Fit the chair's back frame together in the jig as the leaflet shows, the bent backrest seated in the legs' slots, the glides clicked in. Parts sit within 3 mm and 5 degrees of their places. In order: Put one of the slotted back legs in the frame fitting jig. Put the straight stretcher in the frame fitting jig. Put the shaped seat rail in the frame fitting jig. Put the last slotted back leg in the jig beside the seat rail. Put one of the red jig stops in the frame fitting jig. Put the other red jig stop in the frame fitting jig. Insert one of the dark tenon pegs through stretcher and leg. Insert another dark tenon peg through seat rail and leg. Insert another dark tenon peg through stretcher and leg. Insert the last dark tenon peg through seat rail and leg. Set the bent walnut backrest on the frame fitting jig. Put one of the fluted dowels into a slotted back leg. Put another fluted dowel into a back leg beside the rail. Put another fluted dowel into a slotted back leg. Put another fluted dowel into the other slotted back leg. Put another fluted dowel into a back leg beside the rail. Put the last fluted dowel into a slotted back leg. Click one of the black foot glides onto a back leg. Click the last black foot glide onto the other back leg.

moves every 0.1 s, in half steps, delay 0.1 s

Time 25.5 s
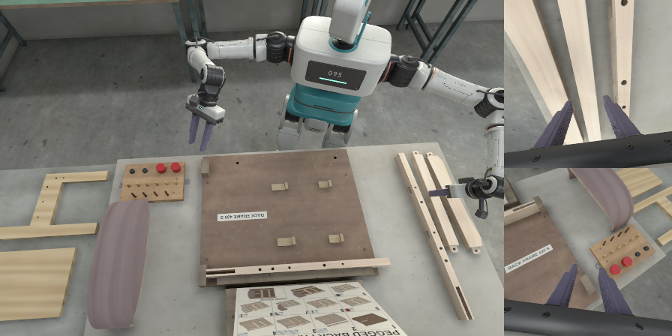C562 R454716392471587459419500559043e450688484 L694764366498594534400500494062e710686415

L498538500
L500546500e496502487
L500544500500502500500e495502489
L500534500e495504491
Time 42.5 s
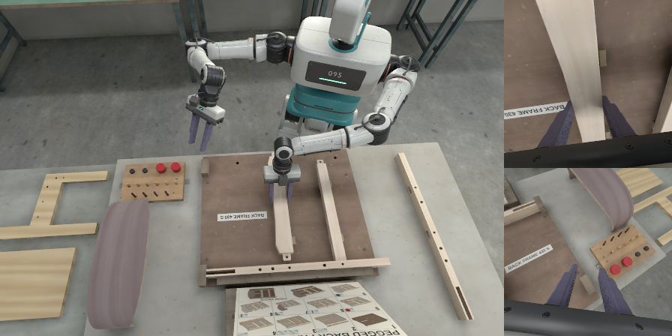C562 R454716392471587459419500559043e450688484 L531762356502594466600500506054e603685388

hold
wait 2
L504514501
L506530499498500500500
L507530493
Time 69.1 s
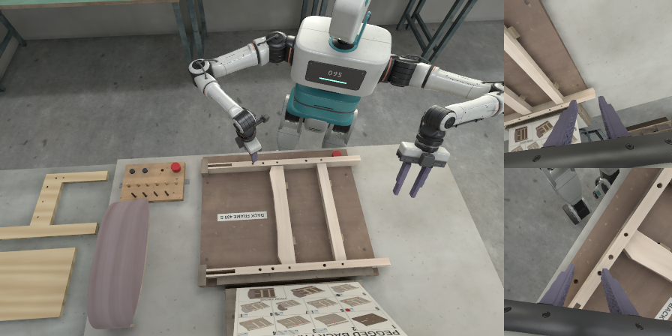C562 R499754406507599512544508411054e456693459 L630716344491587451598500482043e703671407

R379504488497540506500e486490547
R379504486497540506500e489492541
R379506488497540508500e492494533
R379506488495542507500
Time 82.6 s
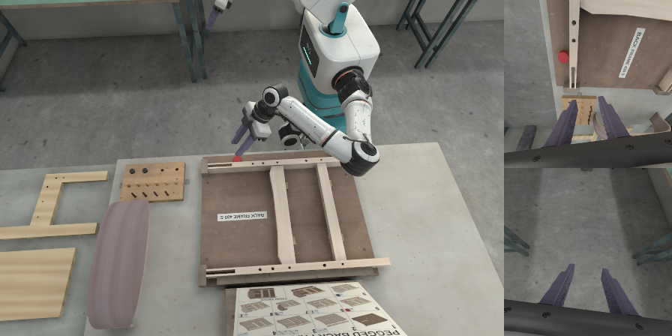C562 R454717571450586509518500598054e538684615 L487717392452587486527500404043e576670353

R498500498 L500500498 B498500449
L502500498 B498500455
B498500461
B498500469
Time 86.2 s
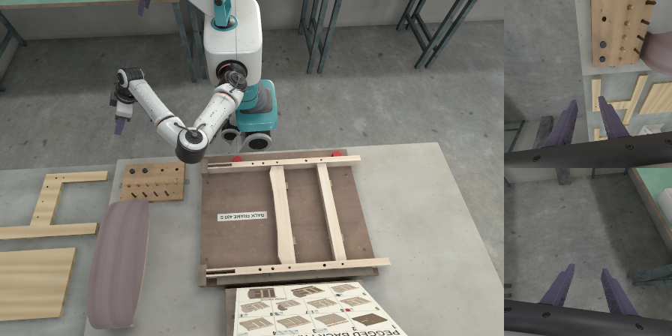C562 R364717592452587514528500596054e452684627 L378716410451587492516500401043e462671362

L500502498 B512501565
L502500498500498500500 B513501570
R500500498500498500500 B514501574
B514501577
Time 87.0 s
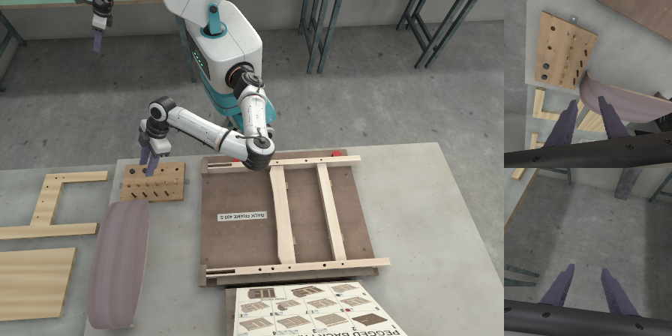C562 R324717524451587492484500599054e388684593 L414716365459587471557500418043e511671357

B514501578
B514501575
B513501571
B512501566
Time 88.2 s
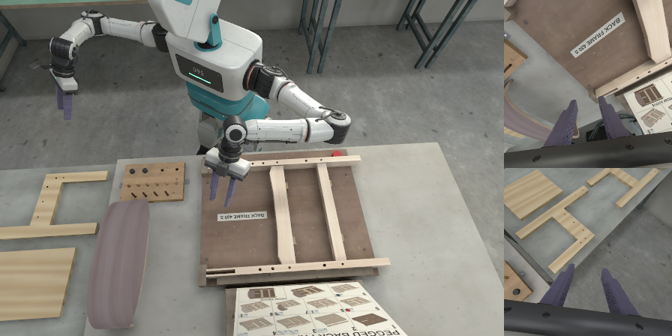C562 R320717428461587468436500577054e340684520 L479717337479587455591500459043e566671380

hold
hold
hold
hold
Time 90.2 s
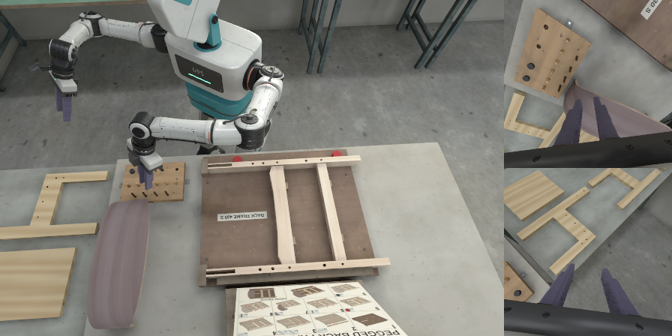C562 R320717428461587469437500577054e340683520 L406726358476594477566499425024e497663370

L416550523504514499500
L420558522504512499500
L429568519502512498500
L437576516502510498500
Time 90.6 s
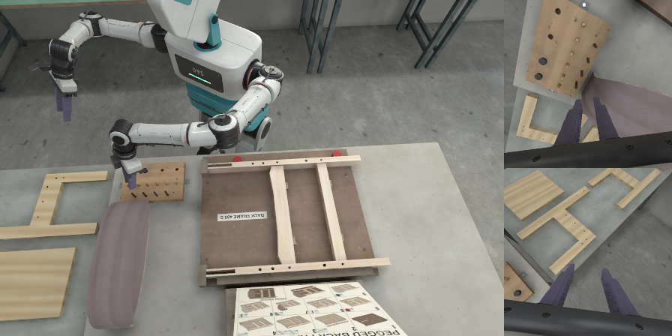C562 R320717428461587469437500577054e340683520 L390737363477596483560500420024e483669374

L454580510500508498500
L471580506500504500500
L484564502500502502500
L492542501
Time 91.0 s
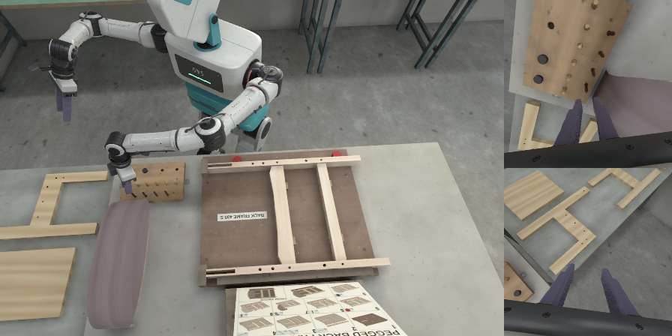C562 R320717428461587469437500577054e340683520 L381754365477596485556500417024e472680380

L498520500
L498506500500500500500
hold
hold
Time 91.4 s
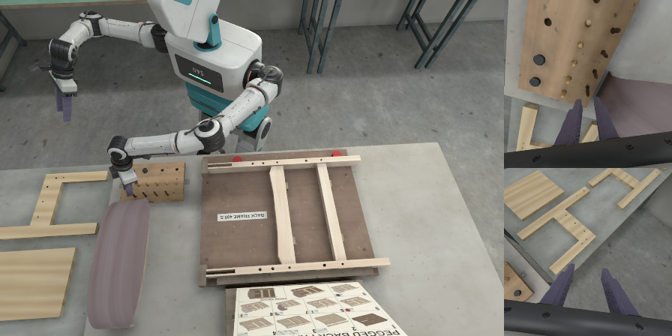C562 R320717428461587468437500577054e340683520 L380758365477596485555500417024e471683380

L502516498
L503534496
L502538498
L500528500
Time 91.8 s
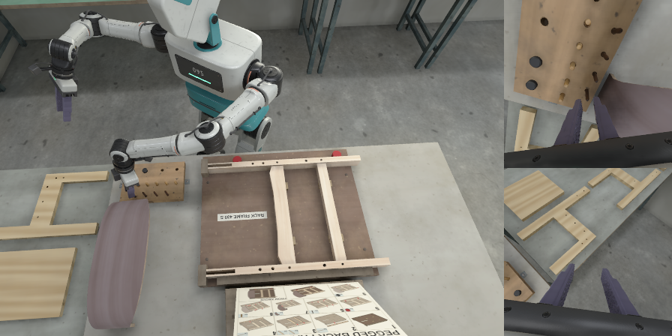C562 R320717428461587469437500577054e340683520 L381764365477596485555500417024e470686380

L500514500
hold
hold
L500500500500500500476
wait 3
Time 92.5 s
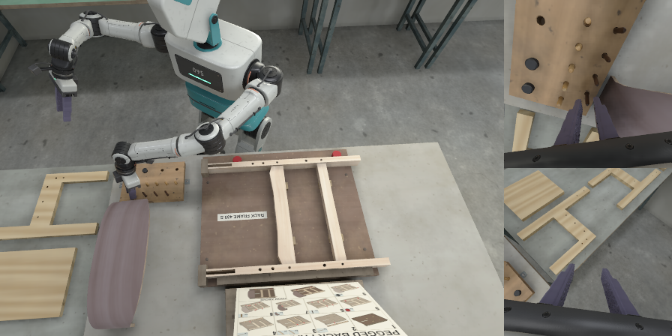C562 R320717428461587469437500577054e340683520 L381765365477596485555500417024e470687381

hold
hold
hold
hold
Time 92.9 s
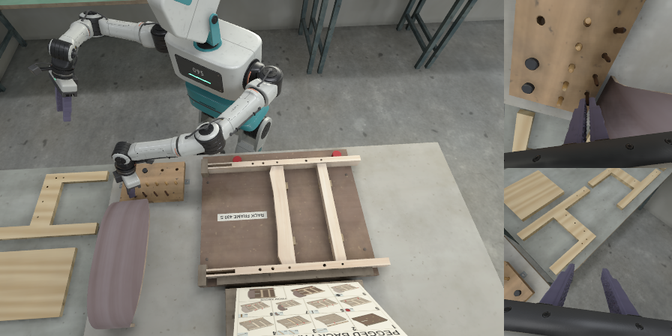C562 R320717428461587469437500577054e340683520 L381765365477596485555500417006e470687381

L500478500
L502450500
L515424496500498498500
L532406488500494498500
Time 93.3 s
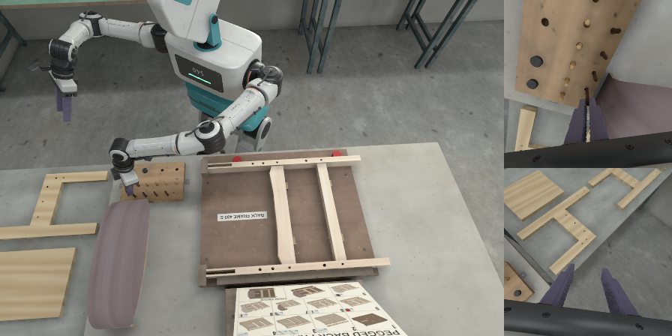C562 R320717428461587469437500577054e340683520 L381758365477596485555500417006e471684380

L555402479500488500500
L576408474500482500500
L593420468502480500500
L601434465502478498500
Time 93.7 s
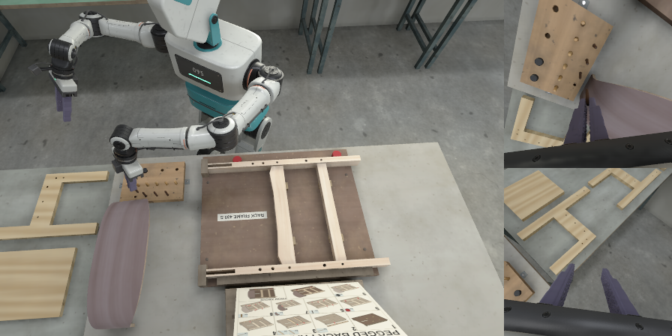C562 R320717428461587468437500577054e340683520 L397735359478596481565500424006e487669372

L610446462502476498500e594460476
L614454461500474498500e597464483
L616462459500474498500e599476487
L618468459500474498500e600482493
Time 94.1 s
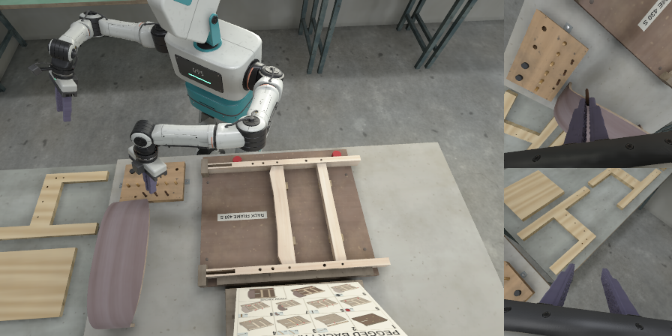C562 R320717428461587468437500577054e340684520 L418726352482596478576500436006e503663368

L621474457502472498500
L623476458502472498500
L623480458500474498500
L621484457500474498500
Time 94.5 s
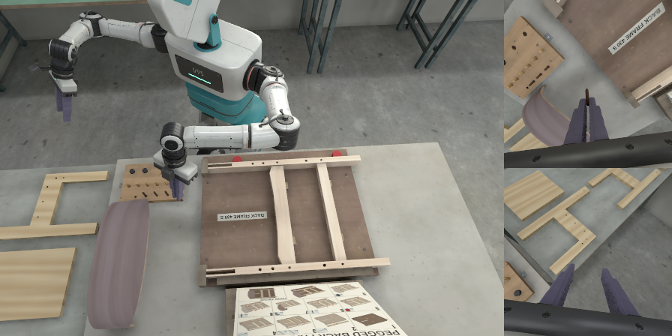C562 R320717428461587468437500577054e340684520 L445719342486596475588500452006e526661367

L621488457500472498500
L623490458500472498500
L623492458500472498500e581514527
L623492458500472500500e575514530
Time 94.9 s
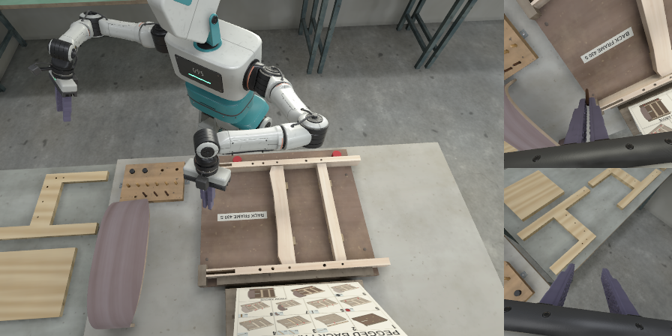C562 R320717428461587468437500577054e340684520 L475716332493596473597500474006e551665373

L622496460500474500500e568520531
L622500460500474498500e562522532
L621502457500472498500
L621504457500472498500
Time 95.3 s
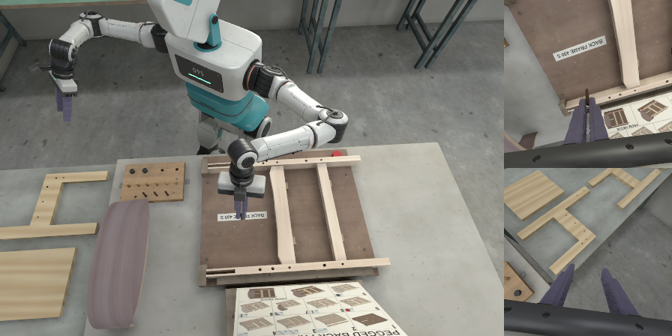C562 R320717428461587468437500577054e340684520 L499716324497596473600500491006e562668378

L623506458498474498500
L622510460498474498500
L620514459500472500500
L620516459500472500500
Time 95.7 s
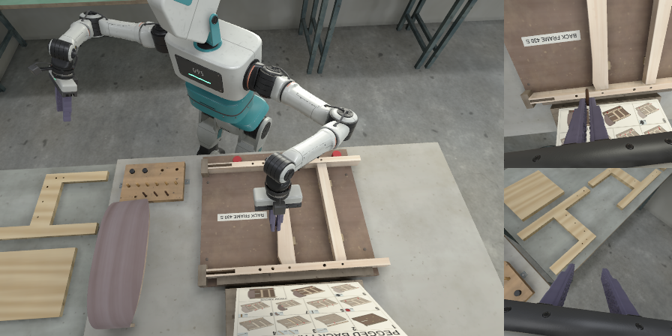C562 R320717428461587468437500577054e340684520 L529718314503596473599501515006e574676386

L620520459498474498500
L620524459498474498500
L618530459498474498500
L616536461498474500500
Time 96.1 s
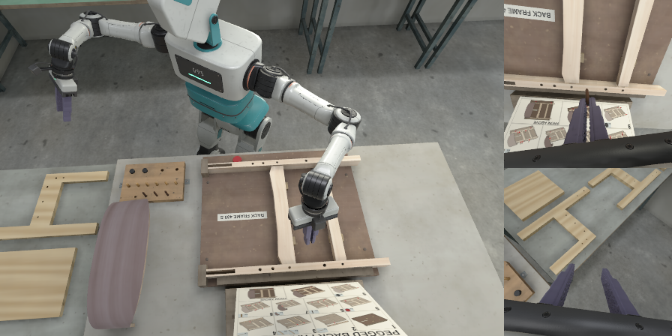C562 R320717428461587468437500577054e340684520 L555724305509596474594500534006e577679389

L612544462498474500500
L606554464498476498500e493498493
L591568468498480498500
L572572471498484500500
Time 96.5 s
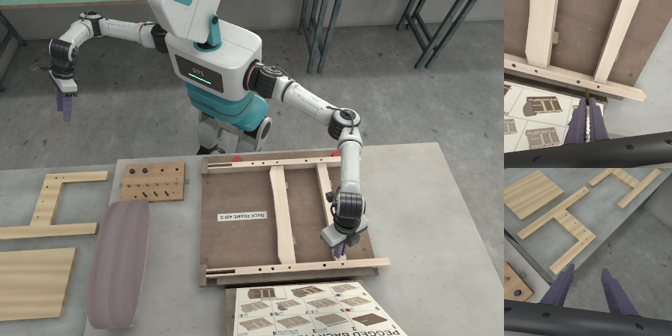C562 R320717428461587468437500577054e340684520 L576734298513596476587500549006e577680388

L547566482498488498500
L522546489
L507524495
hold
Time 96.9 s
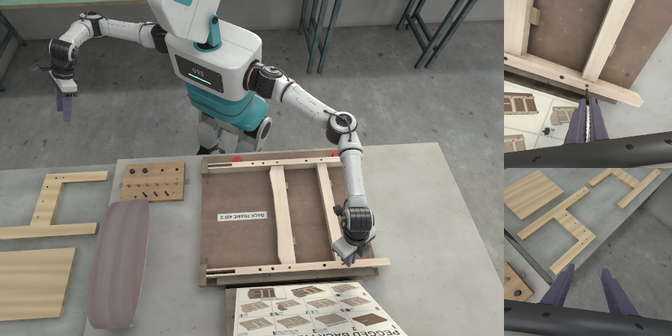C562 R320717428461587468437500577054e340684520 L585746295516596477584500555006e574682386

hold
hold
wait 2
L496500497
hold
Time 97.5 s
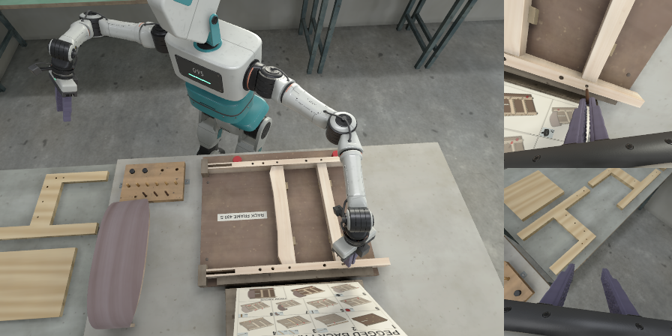C562 R320717428461587469437500577054e340684520 L585746295516596477584500555006e574682386

hold
hold
L501510504
L501520506500498502500
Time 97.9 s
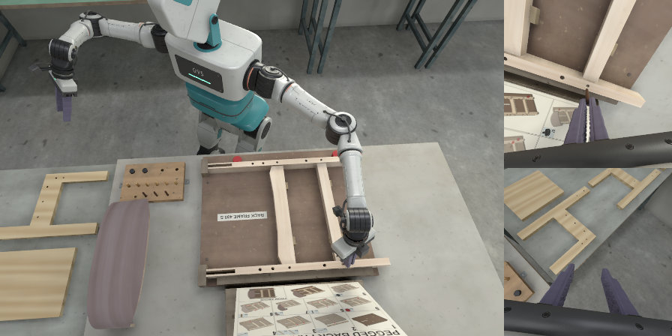C562 R320717428461587469437500577054e340684520 L585747295516596477584500555006e574682386

L501522504
L502520502
L502520500
L502528500
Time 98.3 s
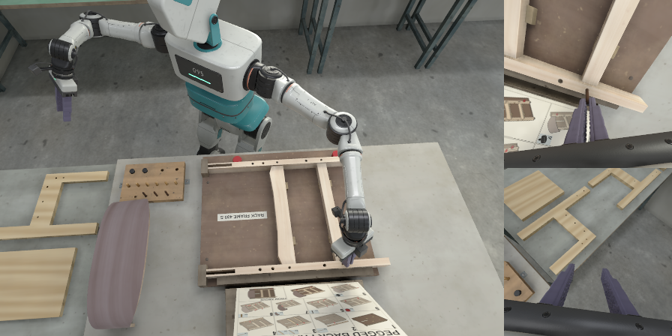C562 R320717428461587468437500577054e340684520 L585750295515596476583501555006e575683387

L502536502
L502540502
L502540502
L504540503
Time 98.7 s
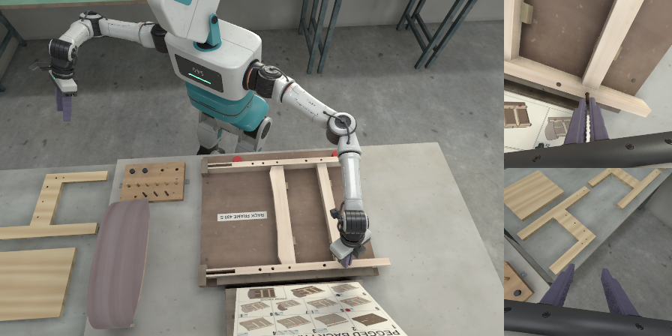C562 R320717428461587468437500577054e340684520 L585755295515596476583501555006e575684387

L504538503
L504536503
L504528503
hold
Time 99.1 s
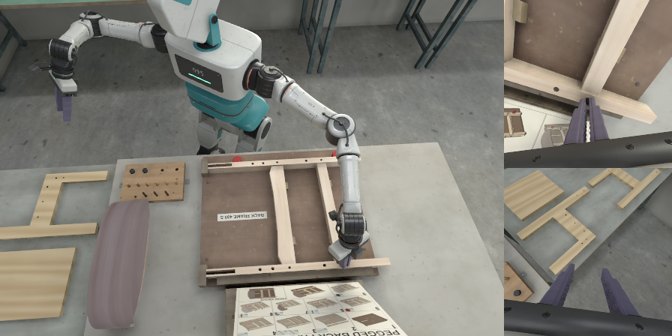C562 R320717428461587468437500577054e340684520 L585760295515596475583501555007e575685386

hold
L502508502502500500500
L500502500500500500516
L500500500
hold
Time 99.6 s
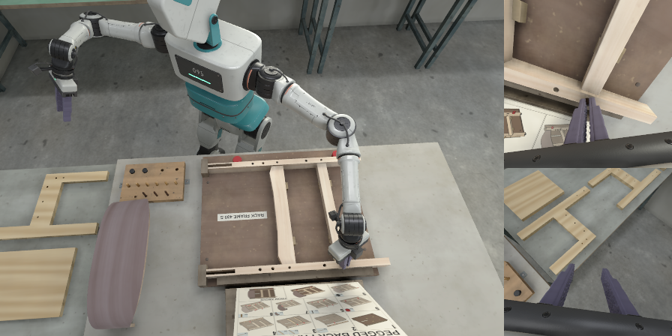C562 R320717428461587469437500577054e340684520 L585760295515596475583501555006e575685387

hold
L500494500
L500476500
L494454503
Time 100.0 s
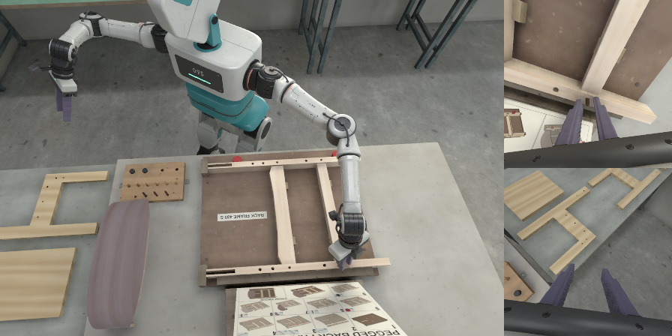C562 R320717428461587469437500577054e340684520 L585760295515596475583501555022e575685387

L464442513
L432442525
L409452532502498502500
L396462539502496502500
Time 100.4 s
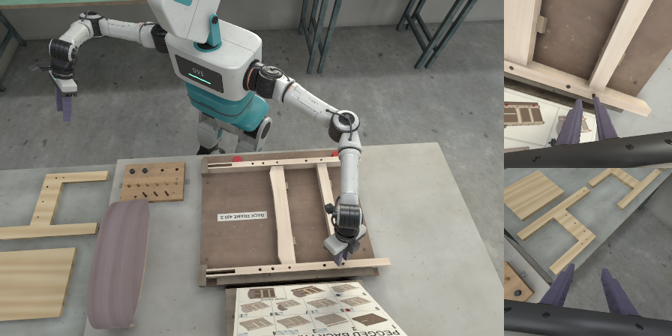C562 R320717428461587469437500577054e340684520 L575747299515596475583502555022e579684390

L390472542502494502500
L389476544501492504500
L387478546503490506500e487486488
L387482548505490507500e482482482
